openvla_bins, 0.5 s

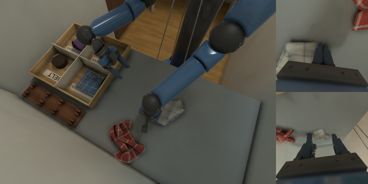R -73 -102 680, 62 56 55, 48 -82 31, 60. L 60 126 721, 4 37 93, -88 -43 21, 7. Base. Camera 731, -4 -37 -93

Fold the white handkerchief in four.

128 128 128 128 128 128 162 128 124 120 128 128 128 21 128 128 128
